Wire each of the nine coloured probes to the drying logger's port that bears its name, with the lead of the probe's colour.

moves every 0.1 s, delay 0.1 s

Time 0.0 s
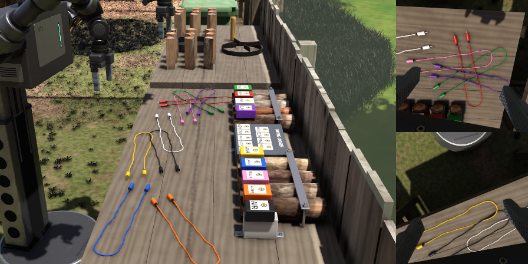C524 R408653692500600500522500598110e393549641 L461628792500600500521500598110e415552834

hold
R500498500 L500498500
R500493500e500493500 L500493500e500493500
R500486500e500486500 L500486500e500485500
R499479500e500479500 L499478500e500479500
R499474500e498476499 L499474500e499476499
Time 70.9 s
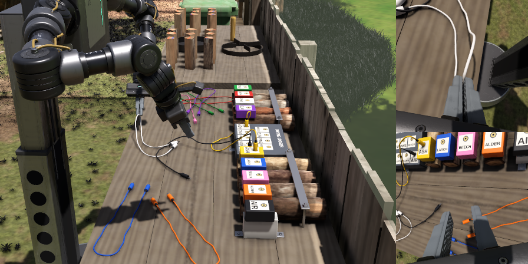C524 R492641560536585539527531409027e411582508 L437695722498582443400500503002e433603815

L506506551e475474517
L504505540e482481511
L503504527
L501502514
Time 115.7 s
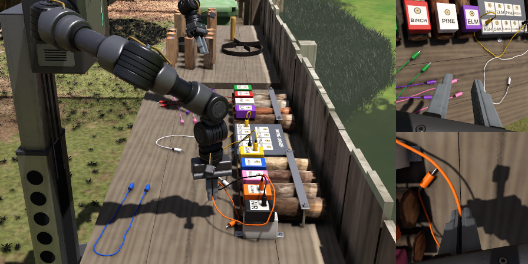C524 R507690557504600502403504478003e459582534 L504640759531585457462470413027e431576821

R494451488502476493500
R493453489502474493500
R494455490502472492500
R494459492501472491500
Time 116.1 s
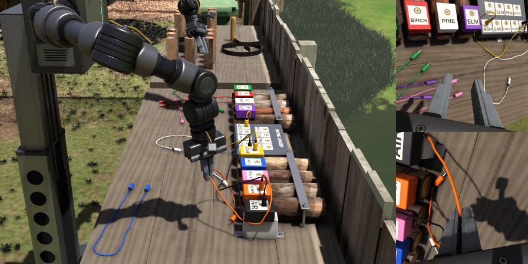C524 R505670553512599507417514446003e447569524 L504640759531585457462470413027e431576821

R495461494500472491500
R495462496499473490500
R494461499499473490500
R492458502498472489500
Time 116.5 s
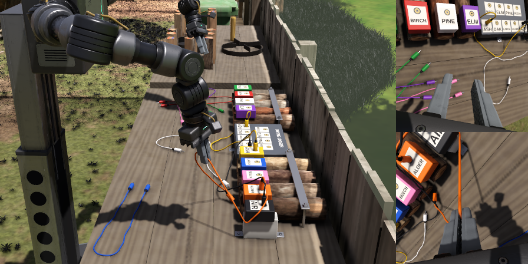C524 R504657549521597513445523420003e435564517 L505641758531585457462470412027e430576821

R489452506498472488500
R486445510498472486500e469486489
R489490508499500499500
R488495513500508501500
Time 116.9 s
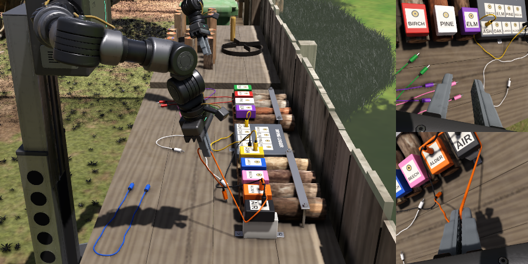C524 R505651545527595518478524405003e430562515 L508641756530586458463470412027e431575821

hold
hold
R494484505502499499500
hold
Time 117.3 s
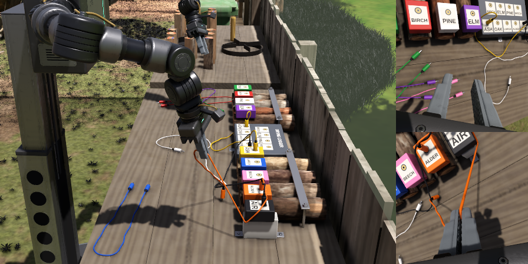C524 R503654547526596514468522408003e432563515 L505640758531585457462470412027e430575821

R495484509
R494486511
R495487510 L493499507
R495487507
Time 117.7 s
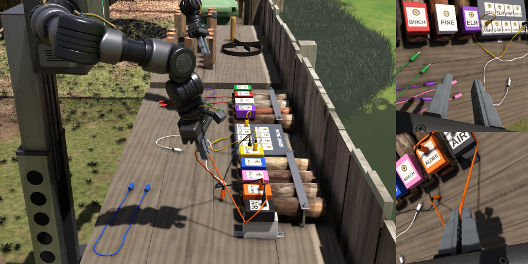C524 R503653547525596515468523408003e432563515 L506641758530585457462470412027e431575821

R495488505
R495489505
R495489505
R496490506
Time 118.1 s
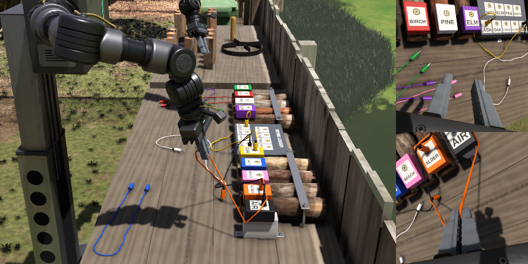C524 R503654547525596515469523408003e432563515 L505640758531585458462470412027e430575821

R497491505
R497491504
R497494499
R499498493
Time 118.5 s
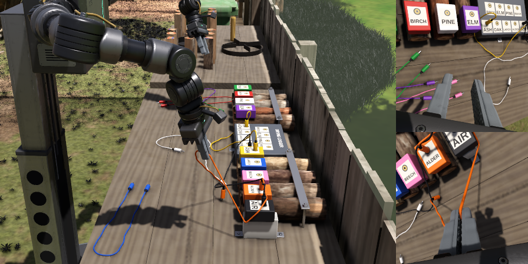C524 R504654547525595515469523408003e432564515 L505641758531585457462470412027e430575821

R501503484500500499500
R504509477499499499500
R507515472499498498500
R509518470498497497500
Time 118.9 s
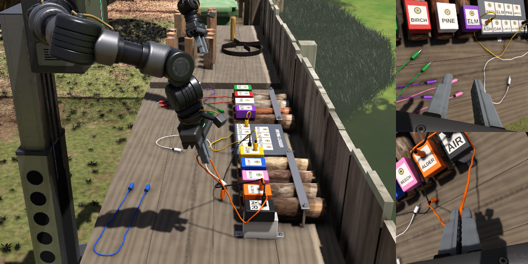C524 R504656540527595515471523407003e431566515 L504640759531585457462470413027e430575821

R509518469497496496500
R508515469496494495500
R507512469496493495500e497514498
R507511469495493494500
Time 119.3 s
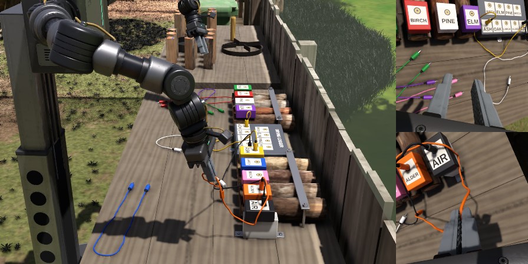C524 R508663527531594514479521405003e431570515 L504640759531585457462470412027e430576821

R508511469495492494500
R509511467494492493500
R510511467494491493500
R511509468493491493500
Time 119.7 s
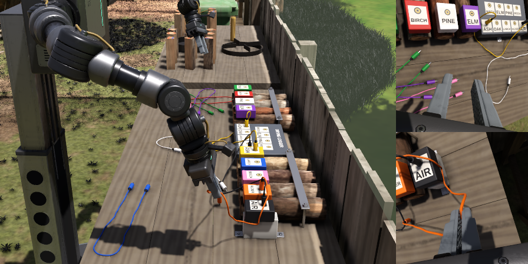C524 R512667514537592511491515402003e431575514 L504640759531585457462470413027e430576821

R515505470493492493500
R519502473494493494500
R524498476494493495500
R528496479495494496500
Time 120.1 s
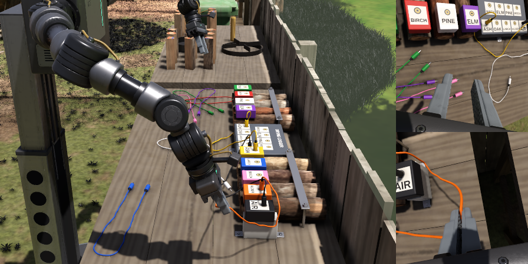C524 R518670503544589508504507400003e436578517 L504640759531585457462470413027e430576821

R528495482496496497500
R525494485497497497500
R520495488497498498500
R513496491
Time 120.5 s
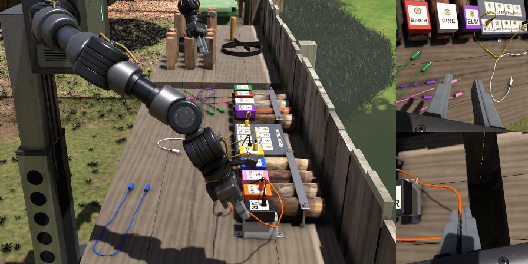C524 R529668496547588506510502401003e446581523 L504640759531585457462470412027e430576821

R506497495499499499500
R501499498
hold
hold
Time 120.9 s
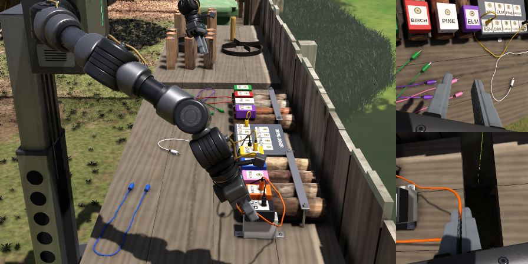C524 R531667494548587506511500401003e448582525 L504640759531585457462470413027e430576821

hold
hold
hold
R501499501
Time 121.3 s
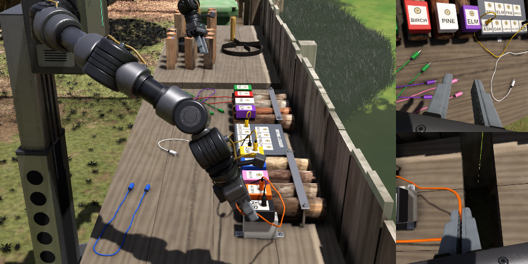C524 R531667494548587506511500401003e448582525 L504640759531585457462470413027e430576821

hold
hold
hold
hold
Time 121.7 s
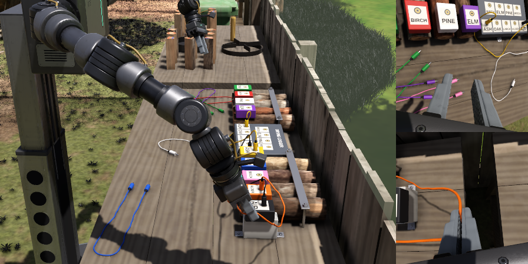C524 R532667494548587506511500401003e448582525 L504640759531585457462470413027e430576821

hold
hold
R500494502
R500486505
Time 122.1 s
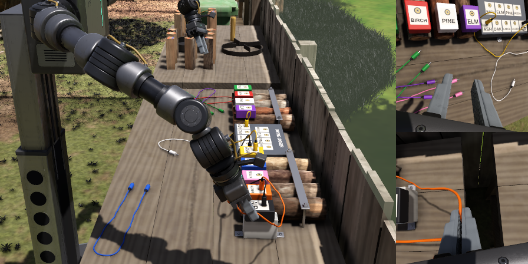C524 R532667494548587506511500401003e448581525 L504640759531585457462470413027e430576821

R500475509
R500467513500499500500
R500461515500498500500
R501460516500497501500
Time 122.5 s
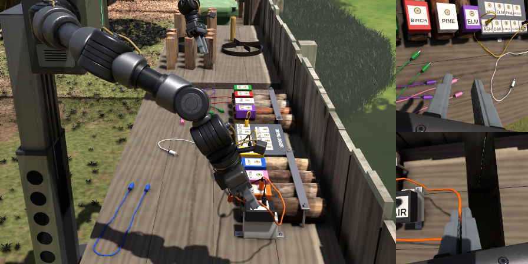C524 R532656498549587506512500401003e444572521 L504640759531585457462470413027e430576821

R501460516500497501500
R501460517500497501500
R500460519500497500500
R498461521500496500500
